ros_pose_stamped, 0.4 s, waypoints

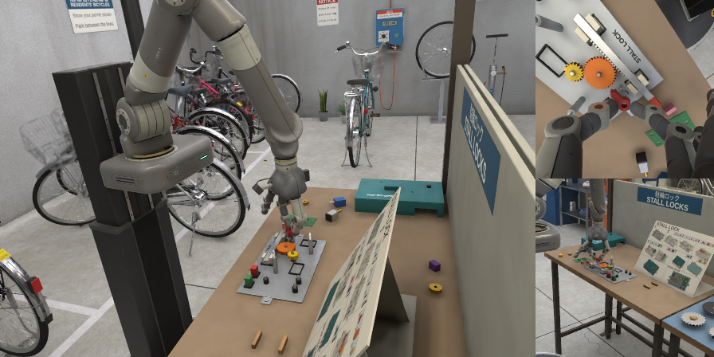R 438 92 61, 0 0 -100, -80 60 0, 15, tips 0 -21 176, 30 116 164, 0 17 178, -30 116 165. Base. Camera 874 -759 599, -47 80 -38, 88 47 -10
pose: {position: {x: 0.4385, y: 0.0919, z: 0.0614}, orientation: {x: 0.445, y: -0.895, z: -0.001, w: 0.000}}
gripper: {position: 0.0150}
thumb: {thumb_x: 0.0000, thumb_y: -0.0210, thumb_z: 0.1758}
index: {index_x: 0.0303, index_y: 0.1157, index_z: 0.1644}
middle: {middle_x: 0.0000, middle_y: 0.0173, middle_z: 0.1779}
ring: {ring_x: -0.0303, ring_y: 0.1157, ring_z: 0.1647}
base: {forward: 0.0000, left: 0.0000, turn_left: 0.000}

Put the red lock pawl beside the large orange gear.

pose: {position: {x: 0.4393, y: 0.0920, z: 0.0587}, orientation: {x: 0.445, y: -0.895, z: -0.006, w: 0.008}}
gripper: {position: 0.0001}
thumb: {thumb_x: 0.0000, thumb_y: -0.0192, thumb_z: 0.1752}
index: {index_x: 0.0303, index_y: 0.1160, index_z: 0.1638}
middle: {middle_x: 0.0000, middle_y: 0.0140, middle_z: 0.1765}
ring: {ring_x: -0.0303, ring_y: 0.1192, ring_z: 0.1617}
base: {forward: 0.0001, left: 0.0000, turn_left: 0.000}
